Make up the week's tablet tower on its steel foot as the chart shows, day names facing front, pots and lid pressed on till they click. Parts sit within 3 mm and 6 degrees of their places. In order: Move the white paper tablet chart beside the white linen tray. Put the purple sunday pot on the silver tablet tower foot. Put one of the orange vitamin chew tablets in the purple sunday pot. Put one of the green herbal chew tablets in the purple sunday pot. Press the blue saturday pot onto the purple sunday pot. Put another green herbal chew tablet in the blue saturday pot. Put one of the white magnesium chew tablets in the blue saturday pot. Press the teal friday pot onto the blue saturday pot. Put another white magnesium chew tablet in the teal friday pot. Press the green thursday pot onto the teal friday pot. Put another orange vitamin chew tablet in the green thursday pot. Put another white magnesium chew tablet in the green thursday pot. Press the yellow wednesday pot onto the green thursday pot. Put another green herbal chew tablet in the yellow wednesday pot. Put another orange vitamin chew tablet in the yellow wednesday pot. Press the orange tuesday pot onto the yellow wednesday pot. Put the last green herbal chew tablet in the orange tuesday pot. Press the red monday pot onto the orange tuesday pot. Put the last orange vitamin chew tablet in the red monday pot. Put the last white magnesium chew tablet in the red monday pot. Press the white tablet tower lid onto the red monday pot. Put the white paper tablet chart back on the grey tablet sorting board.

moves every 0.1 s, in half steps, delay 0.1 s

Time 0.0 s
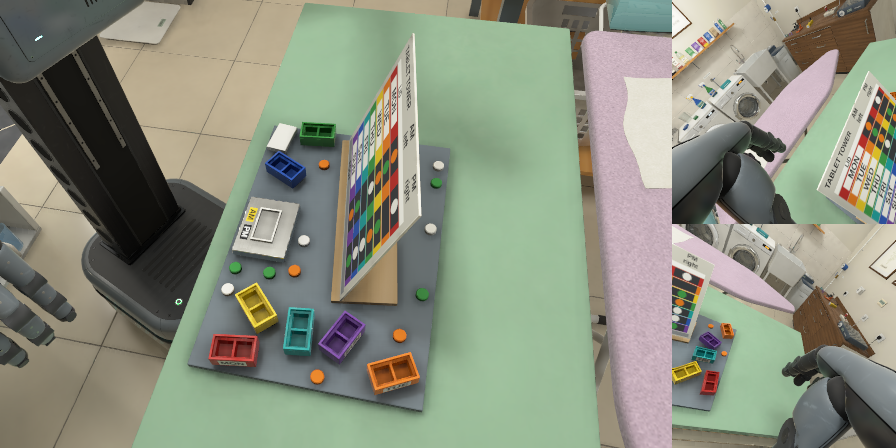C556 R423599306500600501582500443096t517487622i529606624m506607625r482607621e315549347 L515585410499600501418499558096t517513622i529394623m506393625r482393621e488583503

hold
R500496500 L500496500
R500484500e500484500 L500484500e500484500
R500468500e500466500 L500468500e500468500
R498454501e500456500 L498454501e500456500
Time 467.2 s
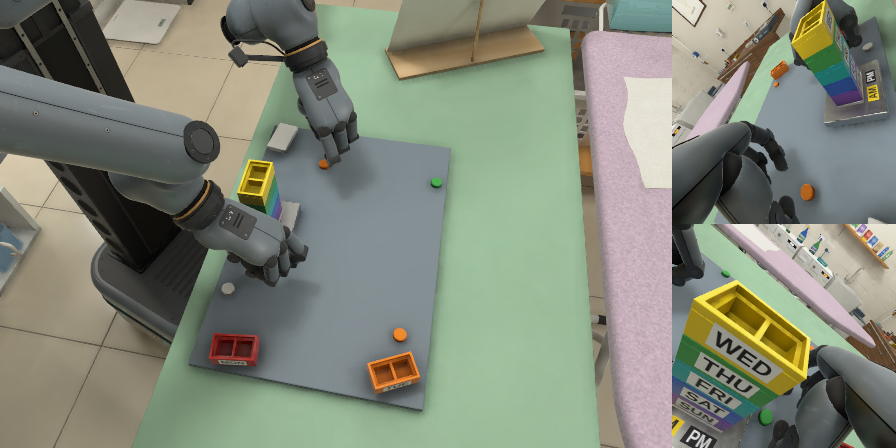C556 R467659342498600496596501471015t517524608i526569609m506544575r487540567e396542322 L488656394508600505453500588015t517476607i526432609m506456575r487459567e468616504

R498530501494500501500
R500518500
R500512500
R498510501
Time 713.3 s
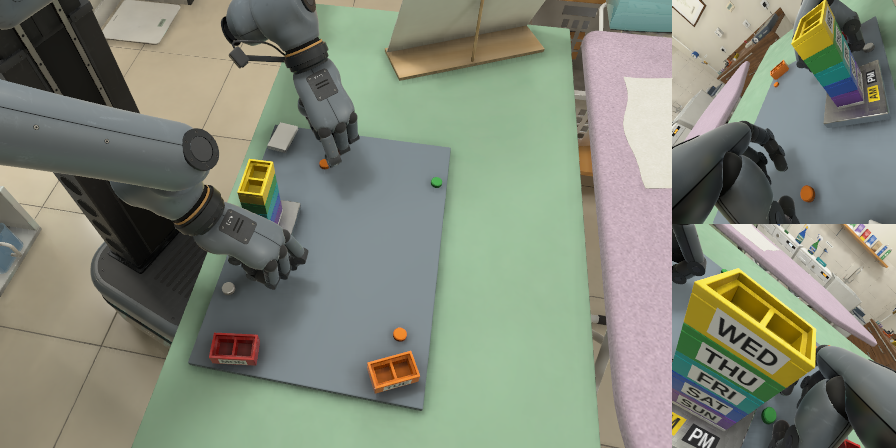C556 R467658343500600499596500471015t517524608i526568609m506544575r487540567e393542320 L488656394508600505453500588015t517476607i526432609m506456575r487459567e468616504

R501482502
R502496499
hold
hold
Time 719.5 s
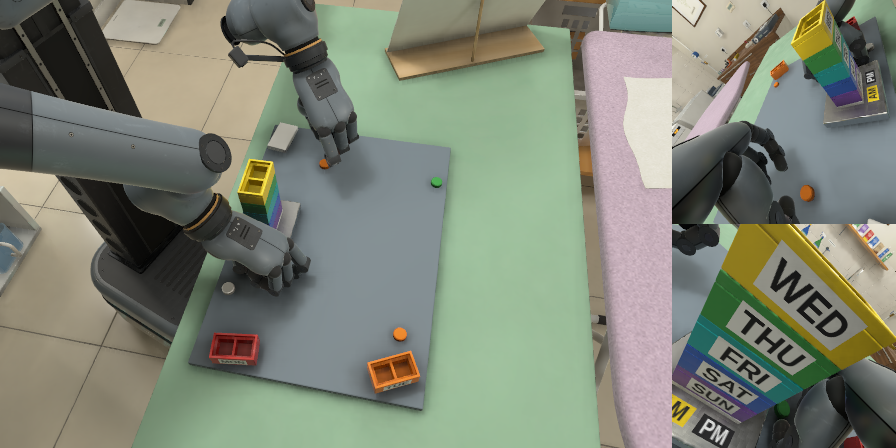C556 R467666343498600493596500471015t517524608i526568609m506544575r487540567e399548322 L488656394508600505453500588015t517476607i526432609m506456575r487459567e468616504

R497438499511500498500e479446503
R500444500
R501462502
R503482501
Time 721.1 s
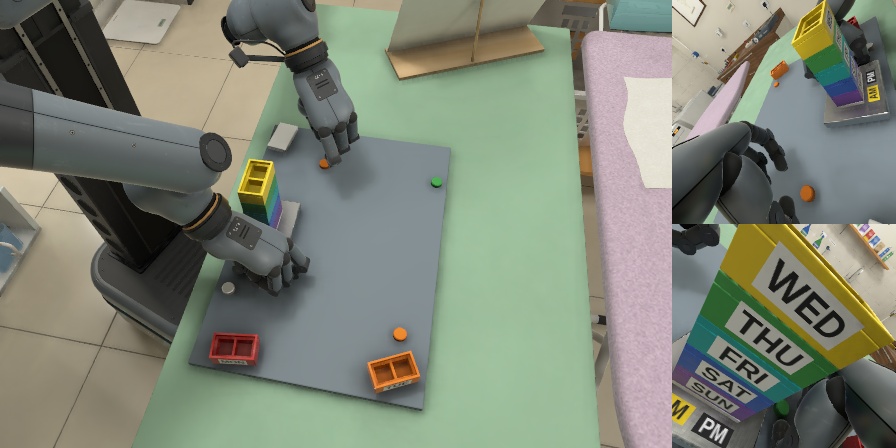C556 R467666343498600492596500471015t517524608i526568609m506544575r487540567e399548322 L488656394508600505453500588015t517476607i526432609m506456575r487459567e468616504

hold
hold
R499494498507500500500
R499476498512500497500i500501501
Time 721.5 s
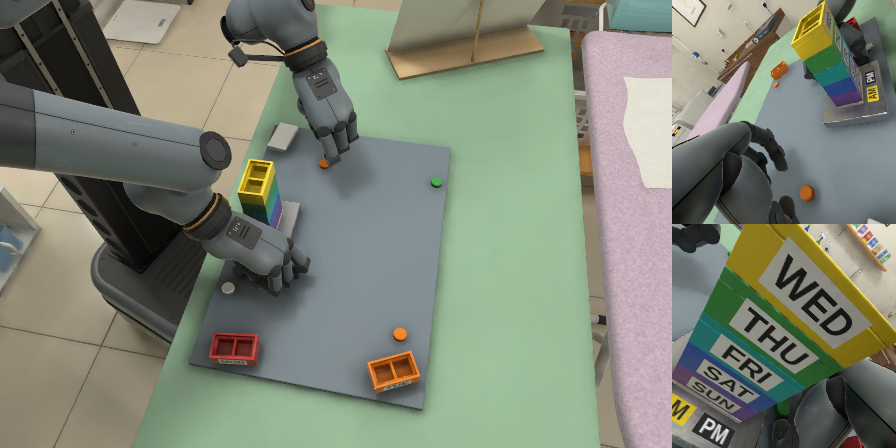C556 R467666343498600491596499471014t517525607i526568608m506544575r487540567e400548322 L488656394508600505453500588015t517476607i526432609m506456575r487459567e468616504

R499452498512500497500
R497438499511500498500
R500444500506500499500
R500462500
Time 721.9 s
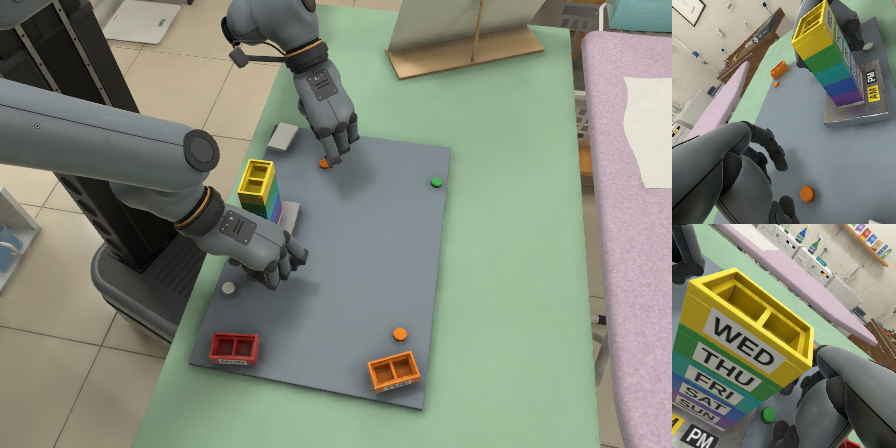C556 R467658343499600499596500471015t517524608i526568609m506544575r487540567e394541321 L488656394508600505453500588015t517476607i526432609m506456575r487459567e468616504

R502482499
hold
R500500500
hold
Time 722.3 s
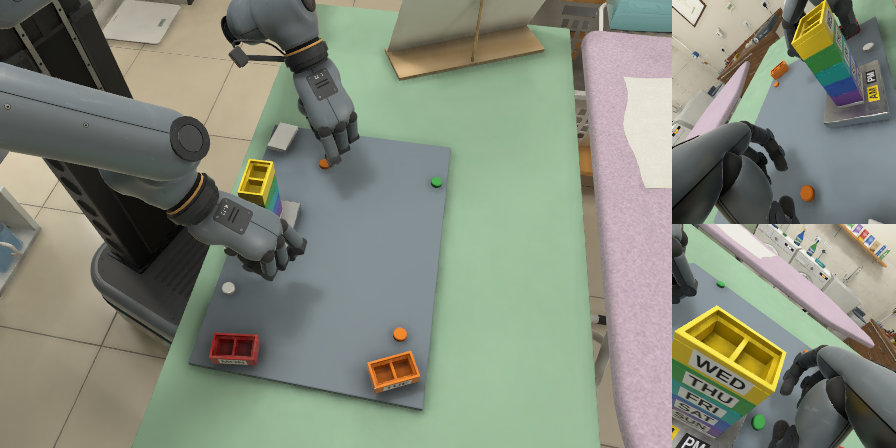C556 R467653342500600500596500471015t517524608i526568609m506544575r487540567e392538321 L488656394508600505453500588015t517476607i526432609m506456575r487459567e468616504

R499502503
R499516503496500500500
R501534502492500502500e525522504
R501548502490500503500e530532503
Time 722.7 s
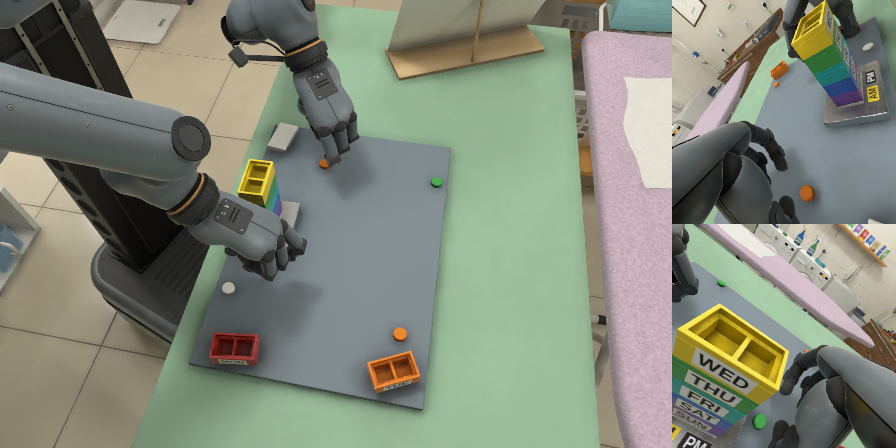C556 R467654343499600499596500471015t517524608i526568609m506544575r487540567e393539321 L488656394508600505453500588015t517476607i526432609m506456575r487459567e468616504

R501554502489500502500e530540503
R500544500491500501500
R498528501494500501500
R498518501
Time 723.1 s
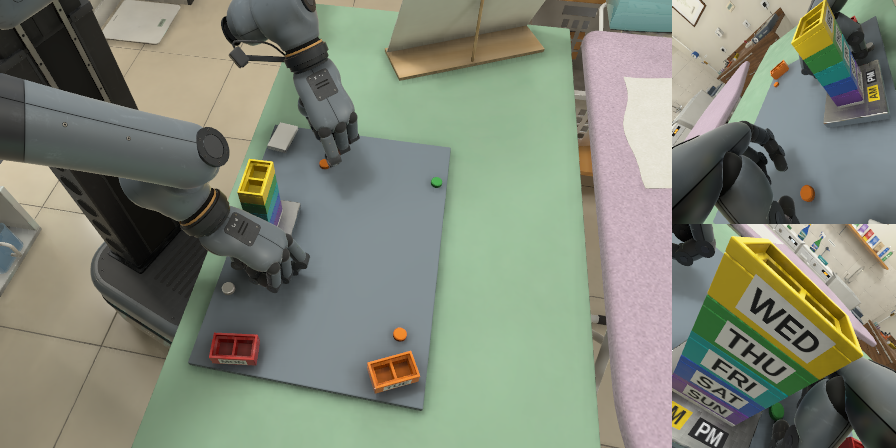C556 R467665343498600492596500471015t517524608i526568609m506544575r487540567e399546322 L488656394508600505453500588015t517476607i526432609m506456575r487459567e468616504

R498514501
R498510501
hold
hold
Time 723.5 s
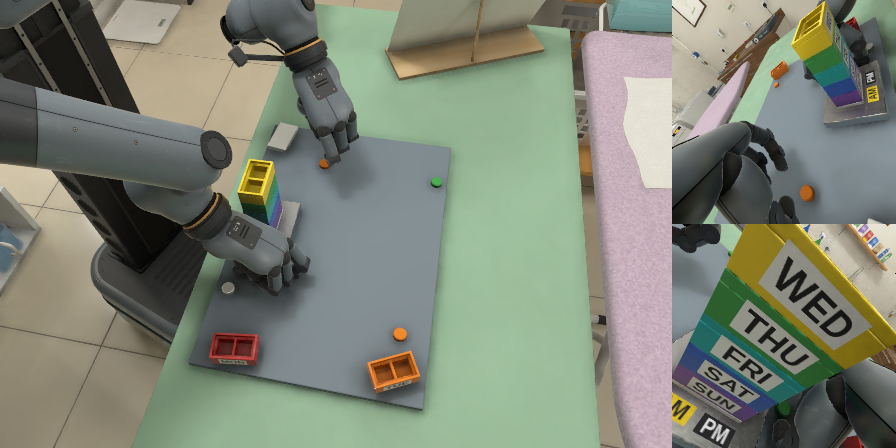C556 R467666343498600491596499471014t517525607i526568608m506544575r487540567e400548322 L488656395509600505453500588015t517476607i526432609m506456575r487459567e468616504

R500494500506500499500
R499476498511500498500
R499450498512500497500
R499436498512500497500
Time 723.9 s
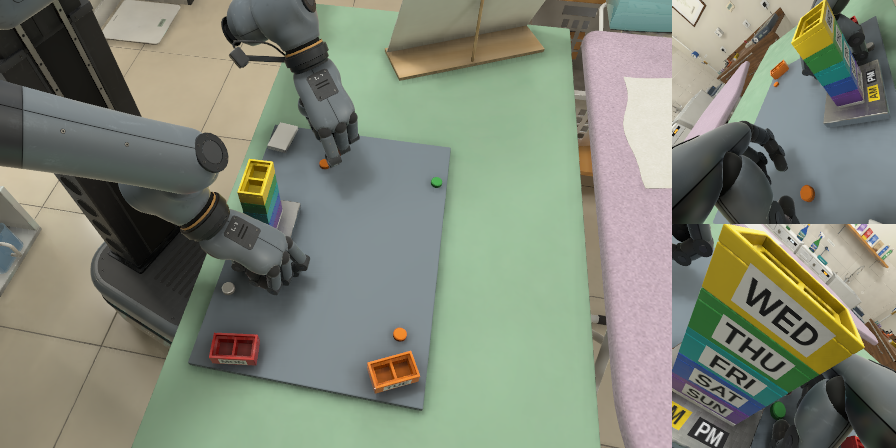C556 R467663343499600496596500471015t517524608i526569609m506544575r487540567e398546322 L489656394508600505453500588015t517476607i526432609m506456575r487459567e468616504

R498446501
R500464500
R500482500
hold
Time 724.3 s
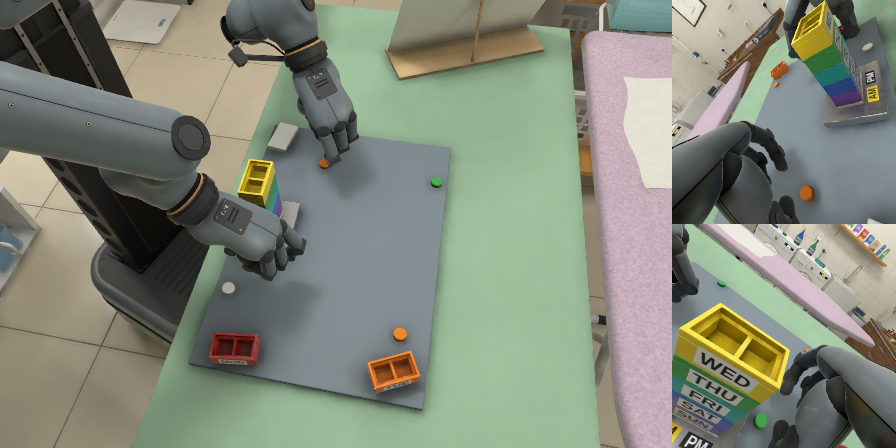C556 R467653343500600500596500471015t517524608i526569609m506544575r487540567e393538322 L488656394508600505453500588015t517476607i526432609m506456575r487459567e468616504

hold
hold
R500516500496500500500
R503534501491500501500
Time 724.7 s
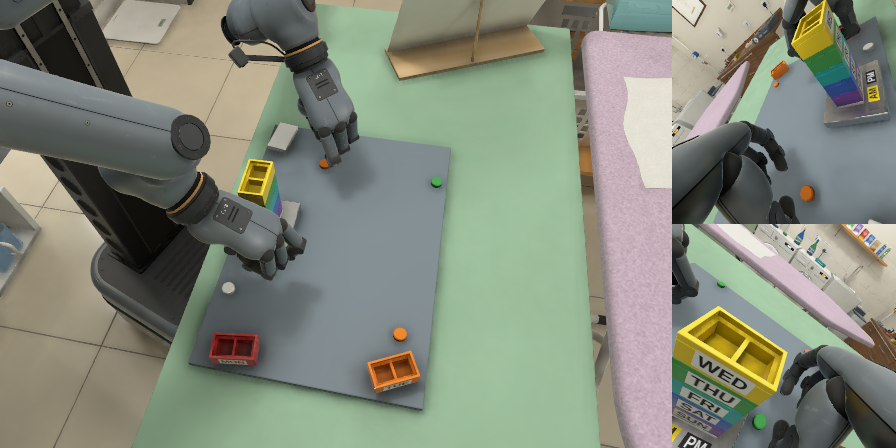C556 R467653343499600500596500471015t517524608i526569609m506544575r487540567e393537322 L488656394508600505453500588015t517476607i526432609m506456575r487459567e468616504

R503550501489500502500
R501554502490500503500
R500544500492500502500
R498530501
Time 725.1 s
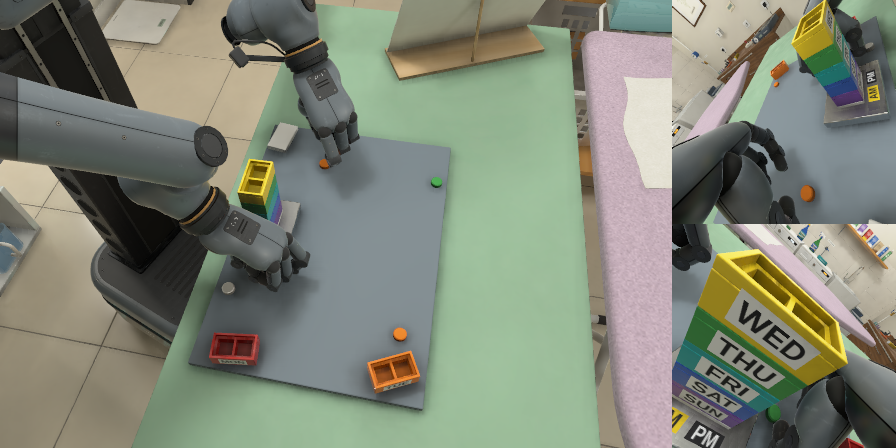C556 R467664343497600493596501471015t517524608i526569609m506544575r487540567e398545322 L489656394508600505453500588015t517476607i526432609m506456575r487459567e468616504

R498518501497500499500
R500512500
R498510501
hold
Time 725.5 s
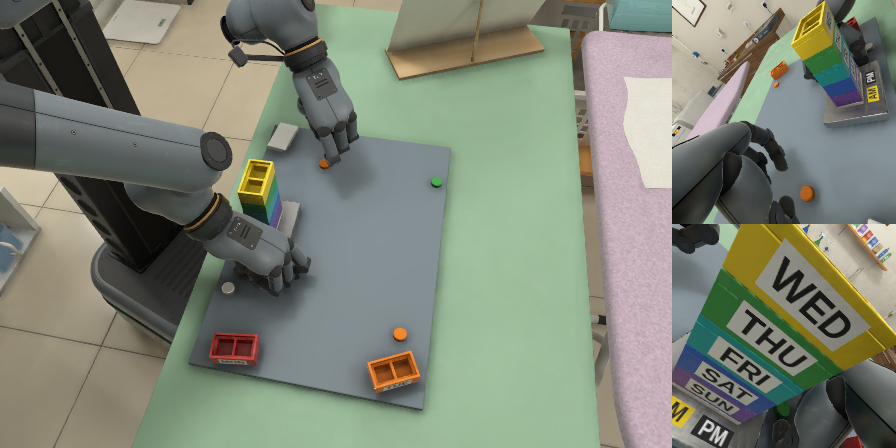C556 R467666343498600491596499471014t517525607i526568609m506544575r487540567e400548322 L488656394508600505453500588015t517476607i526432609m506456575r487459567e468616504

hold
R499494498504500500500
R499476498511500498500
R499452498512500497500e478456499
R497438499511500498500
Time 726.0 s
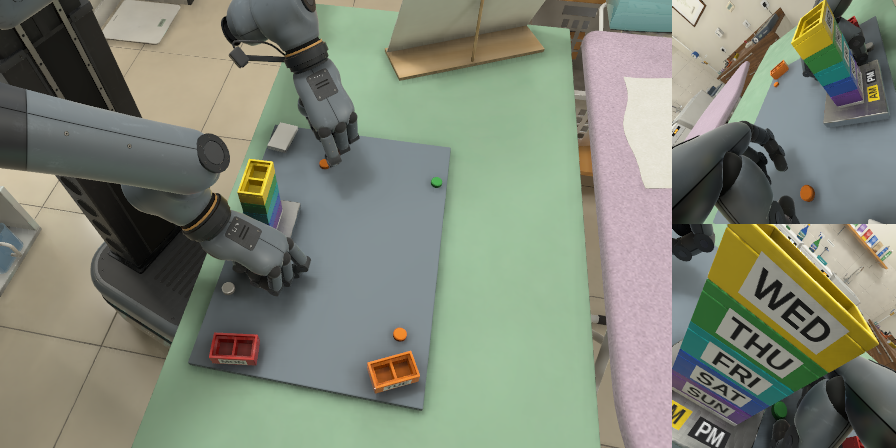C556 R467664343499600495596500471015t517524608i526568609m506544575r487540567e398547321 L489656394508600505453500588015t517476607i526432609m506456575r487459567e468616504

R500444500506500499500
R501462502
R500482500
hold
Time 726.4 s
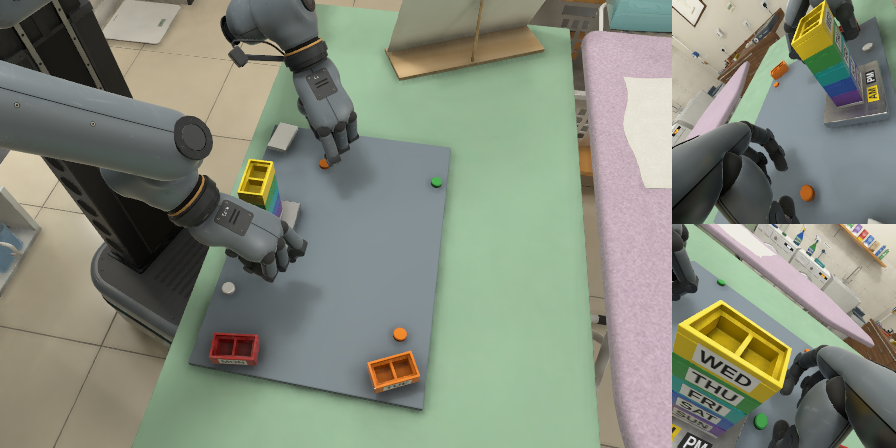C556 R467653343500600500596500471015t517524608i526569609m506544575r487540567e394537322 L488656394508600505453500588015t517476607i526432609m506456575r487459567e468616504

hold
hold
R500516500497500502500
R501536502492500502500
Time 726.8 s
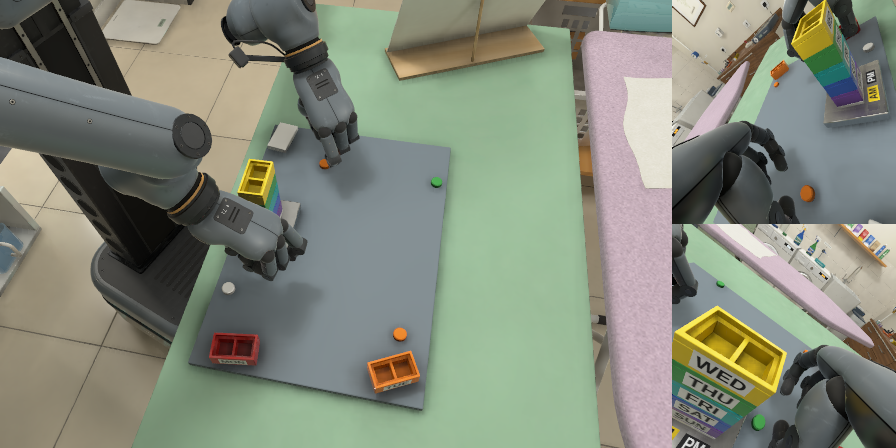C556 R467653343500600500596500471015t517524608i526569609m506544575r487540567e393537322 L488656394508600505453500588015t517476607i526432609m506456575r487459567e468616504

R499550503490500503500
R500554500489500502500
R501544502491500501500
R499528503
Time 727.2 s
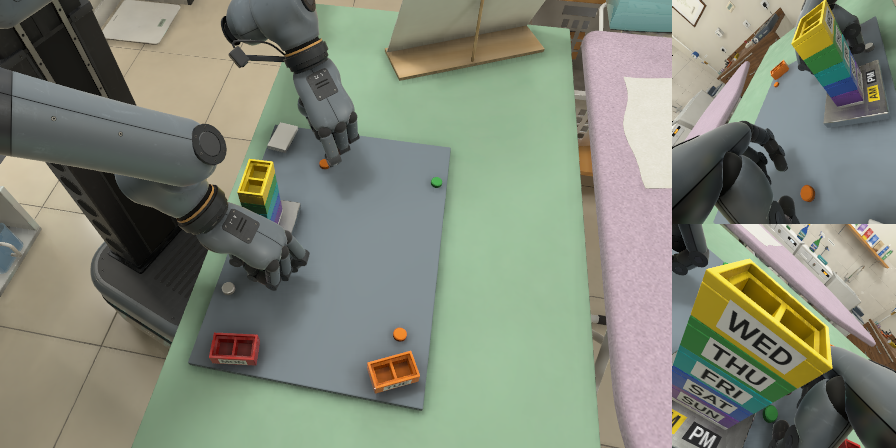C556 R467662343497600493596500471015t517524608i526569609m506544575r487540567e398544322 L488656394508600505453500588015t517476607i526432609m506456575r487459567e468616504

R498518501498500501500
R498514501
hold
hold
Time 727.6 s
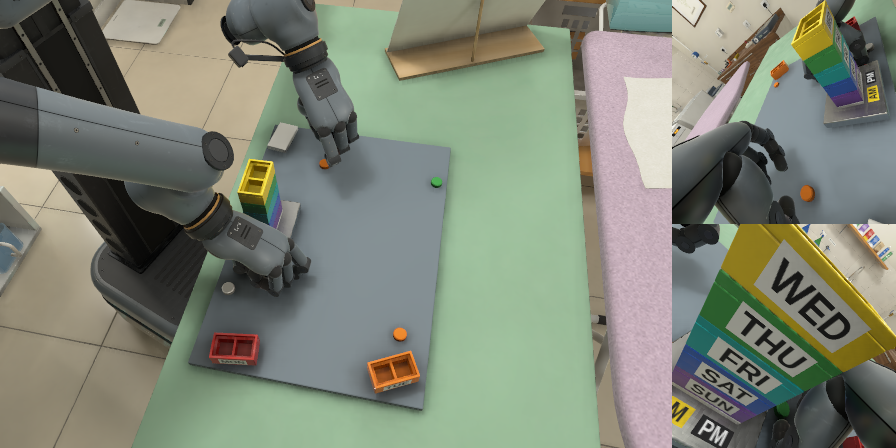C556 R467666343497600491596500471015t517525608i526568608m506544575r487540567e401548322 L488656394508600505453500588015t517476607i526432609m506456575r487459567e468616504

hold
R497494499504500500500
R499476498511500498500
R501452497511500496500
